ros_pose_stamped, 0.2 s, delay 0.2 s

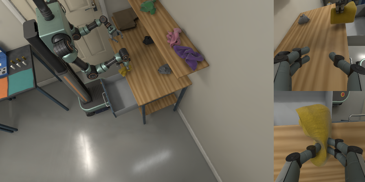R 472 -239 902, 2 10 -99, -4 99 10, 10, tips 0 -4 143, 12 24 146, -12 23 146. L 510 80 959, 35 -74 -57, -93 -17 -34, 44, tips 0 31 145, 12 -30 147, -12 -30 146. Base. Camera 320 -1109 2148, 11 43 -90, 93 -36 -6
right_pose: {position: {x: 0.4716, y: -0.2390, z: 0.9017}, orientation: {x: -0.020, y: 0.999, z: 0.049, w: 0.009}}
right_gripper: {position: 0.0100}
right_thumb: {thumb_x: 0.0000, thumb_y: -0.0036, thumb_z: 0.1432}
right_index: {index_x: 0.0115, index_y: 0.0238, index_z: 0.1464}
right_middle: {middle_x: -0.0115, middle_y: 0.0233, middle_z: 0.1460}
left_pose: {position: {x: 0.5103, y: 0.0796, z: 0.9594}, orientation: {x: 0.629, y: -0.626, z: 0.433, w: 0.159}}
left_gripper: {position: 0.0443}
left_thumb: {thumb_x: 0.0000, thumb_y: 0.0313, thumb_z: 0.1453}
left_index: {index_x: 0.0115, index_y: -0.0302, index_z: 0.1466}
left_middle: {middle_x: -0.0115, middle_y: -0.0302, middle_z: 0.1463}
base: {forward: 0.0000, left: 0.0000, turn_left: 0.000}

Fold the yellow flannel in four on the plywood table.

right_pose: {position: {x: 0.4473, y: -0.2439, z: 0.9036}, orientation: {x: -0.020, y: 0.996, z: 0.084, w: 0.014}}
right_gripper: {position: 0.0000}
right_thumb: {thumb_x: 0.0000, thumb_y: 0.0126, thumb_z: 0.1337}
right_index: {index_x: 0.0115, index_y: 0.0069, index_z: 0.1412}
right_middle: {middle_x: -0.0115, middle_y: 0.0073, middle_z: 0.1410}
left_pose: {position: {x: 0.5088, y: 0.0799, z: 0.9603}, orientation: {x: 0.629, y: -0.626, z: 0.433, w: 0.159}}
left_gripper: {position: 0.0444}
left_index: {index_x: 0.0115, index_y: -0.0303, index_z: 0.1465}
left_middle: {middle_x: -0.0115, middle_y: -0.0307, middle_z: 0.1463}
base: {forward: -0.0001, left: 0.0000, turn_left: 0.000}
